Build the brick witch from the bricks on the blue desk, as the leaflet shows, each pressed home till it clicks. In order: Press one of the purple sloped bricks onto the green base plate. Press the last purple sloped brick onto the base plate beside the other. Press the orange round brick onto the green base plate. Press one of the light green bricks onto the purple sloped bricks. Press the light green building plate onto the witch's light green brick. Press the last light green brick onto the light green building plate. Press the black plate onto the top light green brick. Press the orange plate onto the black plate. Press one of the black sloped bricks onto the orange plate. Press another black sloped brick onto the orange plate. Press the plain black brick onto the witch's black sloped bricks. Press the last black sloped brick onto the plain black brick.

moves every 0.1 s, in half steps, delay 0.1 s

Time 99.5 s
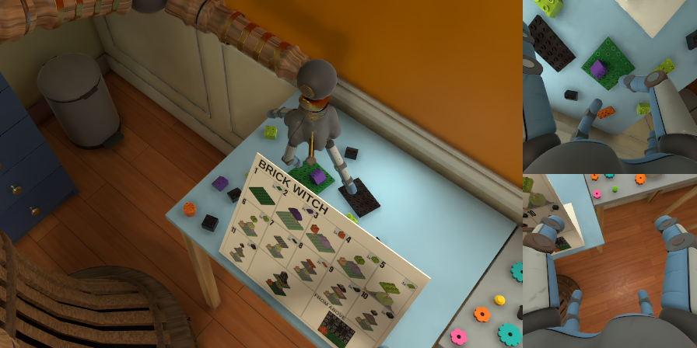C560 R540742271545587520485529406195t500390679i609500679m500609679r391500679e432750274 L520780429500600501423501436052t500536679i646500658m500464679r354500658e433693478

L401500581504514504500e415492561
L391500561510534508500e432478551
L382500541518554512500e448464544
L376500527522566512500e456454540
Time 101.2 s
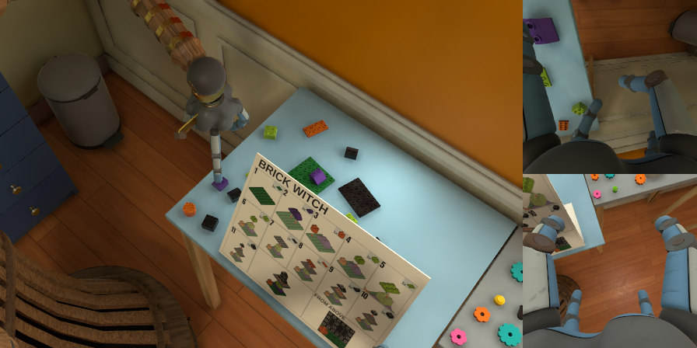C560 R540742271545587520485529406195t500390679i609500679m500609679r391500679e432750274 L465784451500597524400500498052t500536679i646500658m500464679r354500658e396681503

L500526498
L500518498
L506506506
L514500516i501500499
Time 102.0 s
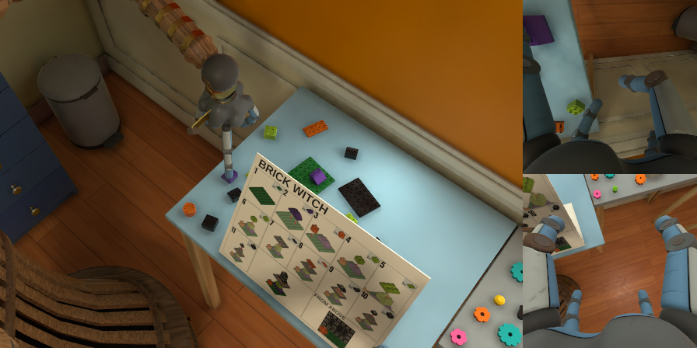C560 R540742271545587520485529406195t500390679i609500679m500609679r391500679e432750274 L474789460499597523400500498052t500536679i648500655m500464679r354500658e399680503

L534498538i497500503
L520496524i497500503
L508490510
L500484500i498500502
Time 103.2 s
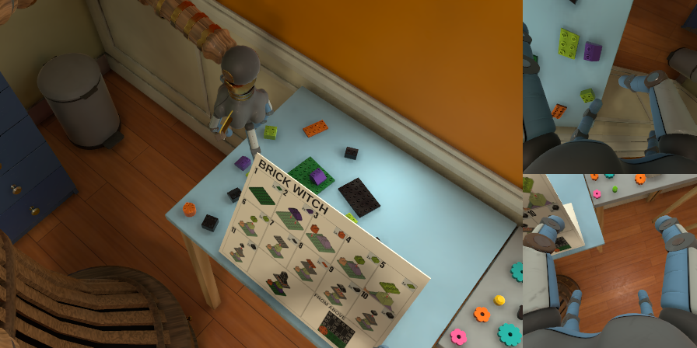C560 R540742271545587520485529406195t500390679i609500679m500609679r391500679e432750274 L481782444496600509413501451052t500536679i646500657m500464679r354500658e401690498

L497516428484438490500e478574470
L500528446492464492500e488554474
L500530472496484496500
L498524490498496498500
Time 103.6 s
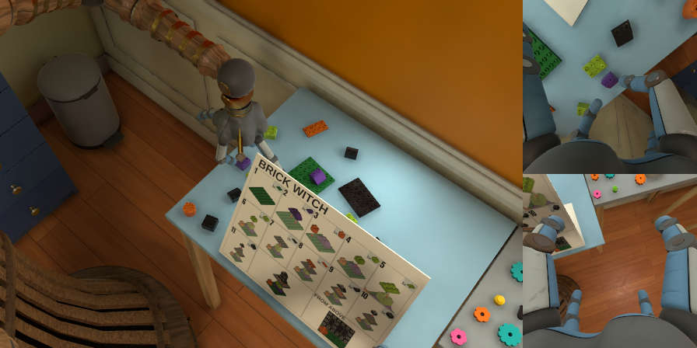C560 R540742271545587520485529406195t500390679i609500679m500609679r391500679e432750274 L481787433499600500433500426052t500536679i646500657m500464679r354500658e397701493

L498512500
L498502502
L498498500
hold
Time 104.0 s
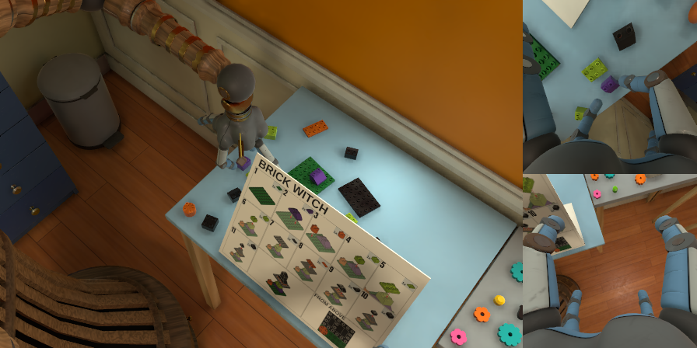C560 R540742271545587520485529406195t500390679i609500679m500609679r391500679e432750274 L481789432500600500433500425052t500536679i646500657m500464679r354500658e397704492

hold
hold
hold
L500498498
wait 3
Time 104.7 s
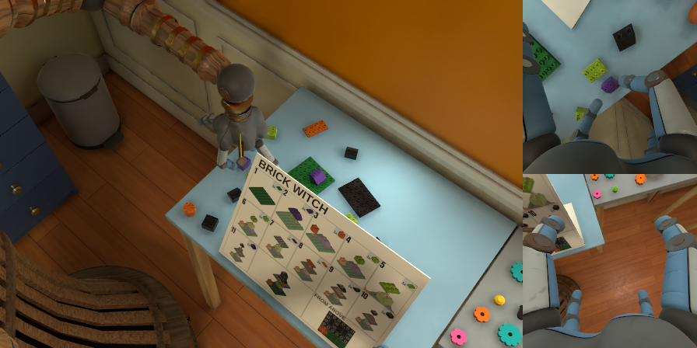C560 R540742271545587520485529406195t500390679i609500679m500609679r391500679e432750274 L481789432500600500433500425052t500536679i646500657m500464679r354500658e397704492

L498508500t500495500m500505500
L498518500500498500500
L498524500t500495500m500505500
L498522500t500495500m500505500
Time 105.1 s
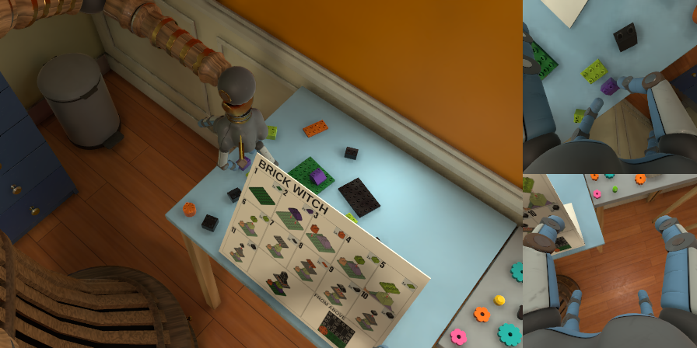C560 R540742271545587520485529406195t500390679i609500679m500609679r391500679e432750274 L481792432500600500434500425044t500531679i646500657m500468679r354500658e397705491

L498514498t500495500m500505500
L498506498t500495500m500505500
Lt500495500m500505500
Lt500495500m500505500
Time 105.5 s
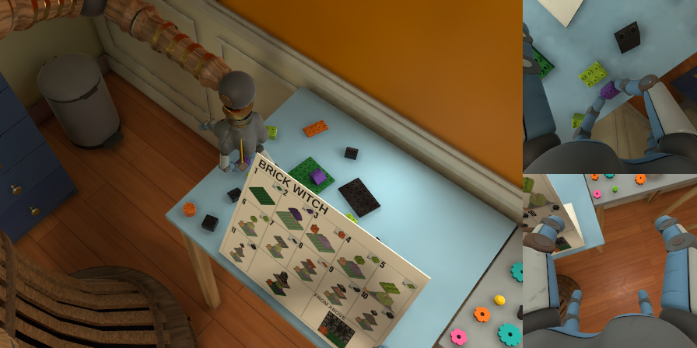C560 R540742271545587520485529406195t500390679i609500679m500609679r391500679e432750274 L481795432500600500434500425032t500525679i646500657m500474679r354500658e396706490

Lt500494500m500506500
Lt500494497i499500501m500509496r501500501
L498486500t500485490i494500505m500523486r506500505
L504474500t500476484i493500506m500535475r508500506e512486506
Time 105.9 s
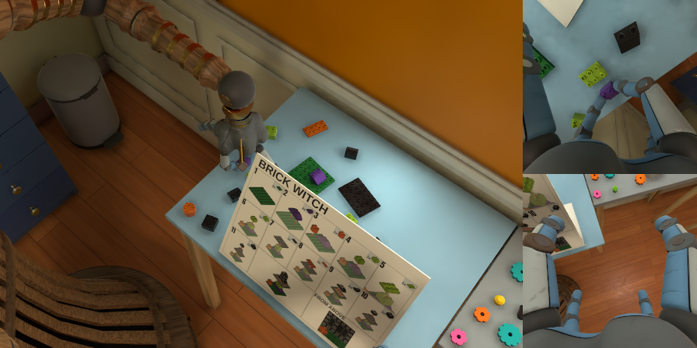C560 R540742271545587520485529406195t500390679i609500679m500609679r391500679e432750274 L481794432500600500434500425026t500522679i644500659m500477679r356500659e396706491

L530468506502502500500t500474483i492500506m500537474r508500506e532480502
L562470511502506500500i492500506r508500506e554478494
L590480517500510500500i492500506r508500505e574476485
L608492519500512500500i492500505r508500505e586476475
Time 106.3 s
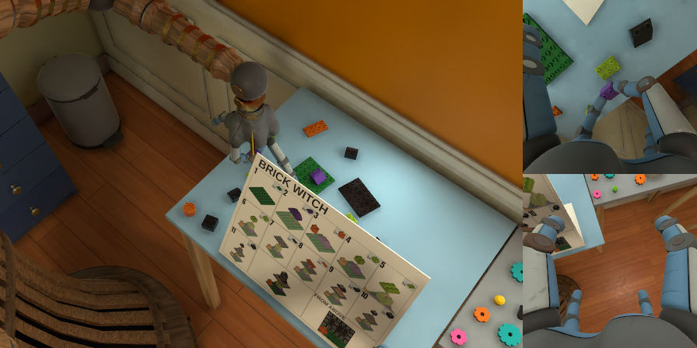C560 R540742271545587519485529406195t500390679i609500679m500609679r391500679e432750274 L493788435499600500431500428024t500522678i634500667m500477678r367500667e407701490

L612496505500514498500i492500505r508500505e594480461
L610496487500514498500i492500505r507500504e594482453
L594498463500512498500i492500505r507500504e590490445
L574500449502508498500i491500505r507500504e576496445
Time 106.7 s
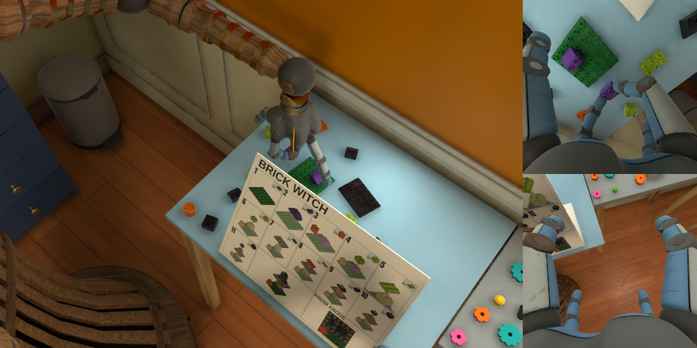C560 R540742271545587519485529406195t500390679i609500679m500609679r391500679e432750274 L515788434499600500425499434024t500522678i626500672m500477678r375500672e422698483

L546506458502504496500e550500458
L522510476r506500503
L506508492
Li498500501r504500502
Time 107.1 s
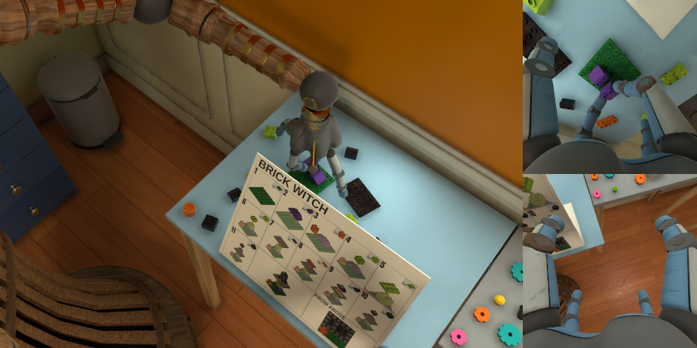C560 R540742271545587520485529406195t500390679i609500679m500609679r391500679e432750274 L524790427500600500423500436024t500522678i618500676m500477678r382500676e434697474

hold
hold
L498506494
L500512490
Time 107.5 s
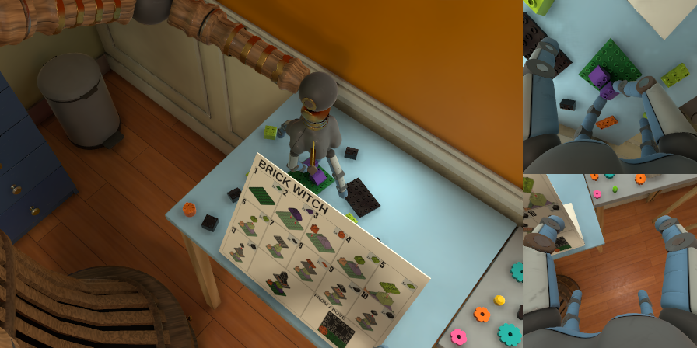C560 R540742271545587520485529406195t500390679i609500679m500609679r391500679e432750274 L524790427500600500423500436024t500522678i617500677m500477678r385500677e433697474

L500510492
L498506496
L498506500
L498506500
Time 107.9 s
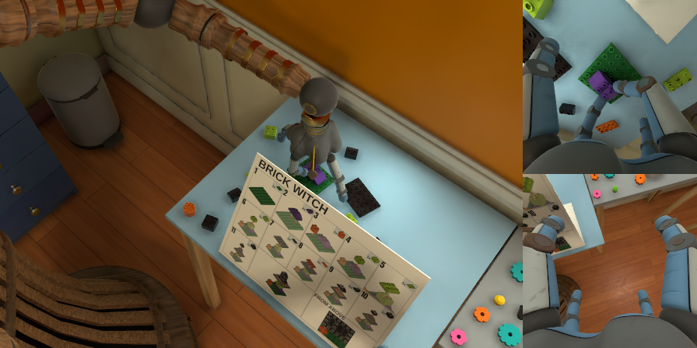C560 R540742271545587520485529406195t500390679i609500679m500609679r391500679e432750274 L524793425500600500423500436024t500522678i617500677m500477678r385500677e434699473

L498506500
L498512500
L498516500
L498518500
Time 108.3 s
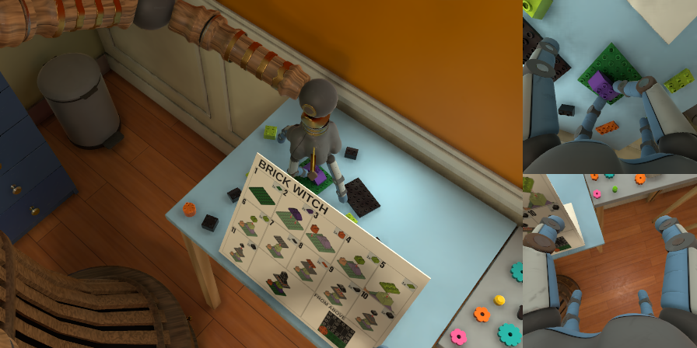C560 R540742271545587520485529406195t500390679i609500679m500609679r391500679e432750274 L524794425500600500423500436024t500521678i617500677m500477678r385500677e434700472

L498516500
L498514500
L498506500
L498500500
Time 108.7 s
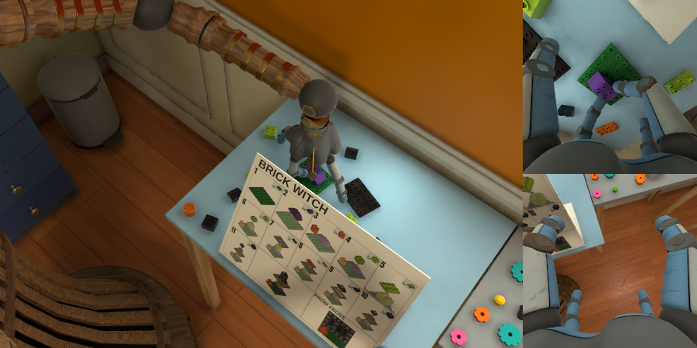C560 R540742271545587520485529406195t500390679i609500679m500609679r391500679e432750274 L524794425500600500423500436024t500521678i617500677m500477678r385500677e434700472

L498498500
hold
hold
Lt500487493m500520489
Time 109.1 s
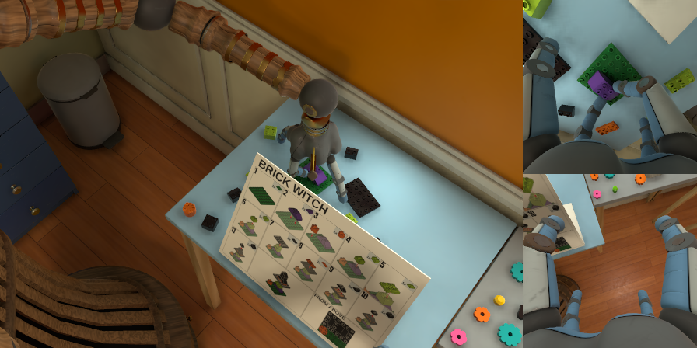C560 R540742271545587520485529406195t500390679i609500679m500609679r391500679e432750274 L524794425500600500423500436024t500521678i617500677m500477678r385500677e434700472

Lt500501500m500501500
Lm500499500
L498500500t500501500m500499500
Lt500501499m500499499
Lt500502499m500498499
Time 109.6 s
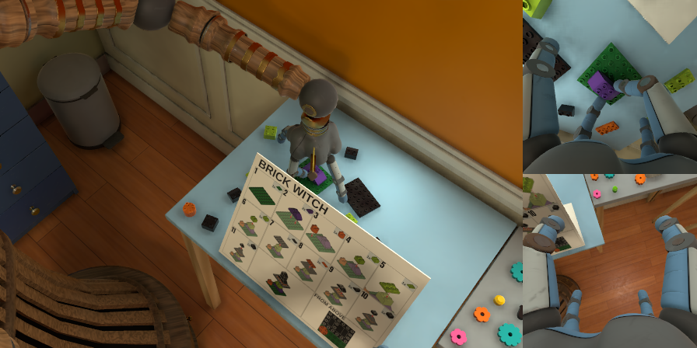C560 R540742271545587520485529406195t500390679i609500679m500609679r391500679e432750274 L524794425500600500423500436029t500524678i617500677m500475679r385500677e434700472

Lt500509500i512500493m500491500r487500494
Lt500512501i517500490m500488501r480500489
Lt500508501i517500490m500492501r477500486
Li516500489r485500489
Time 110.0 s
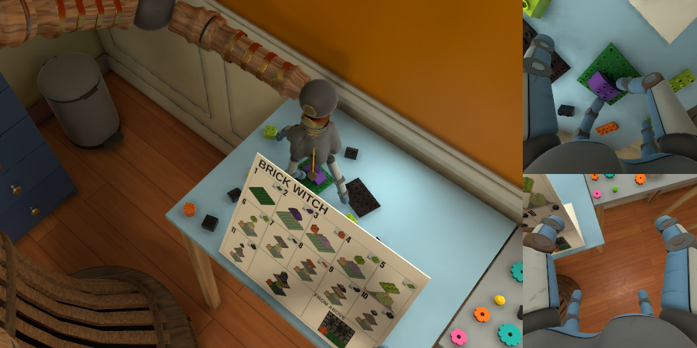C560 R540742271545587520485529406195t500390679i609500679m500609679r391500679e432750274 L524794425500600500423500436049t500534678i630500670m500466679r370500670e434700472

Li512500490r490500492
L498496500t500501500i509500493r495500496
L498494500r492500493
L498492500i503500498r495500496
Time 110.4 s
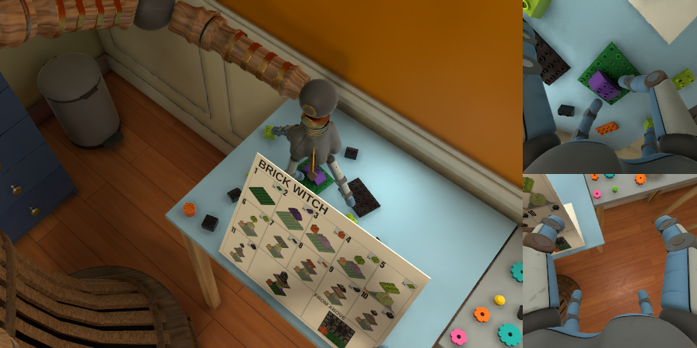C560 R540742271545587520485529406195t500390679i609500679m500609679r391500679e432750274 L524794425500600500423500436051t500536679i644500659m500464679r358500661e434700472

L498486500r498500498e508490502
L498476500e508484504
L488468512
L468468532i501500499
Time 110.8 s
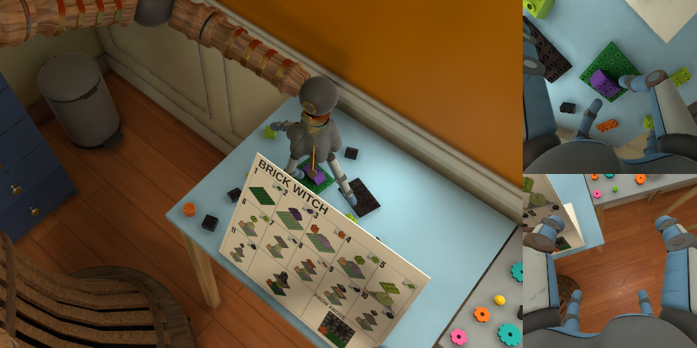C560 R540742271545587520485529406195t500390679i609500679m500609679r391500679e432750274 L524791425500600501423501436052t500536679i645500658m500464679r354500658e434698474

L447476558498500500500
L429488583e426496559
L417498597e415494561
L413500599500500502500e408494557
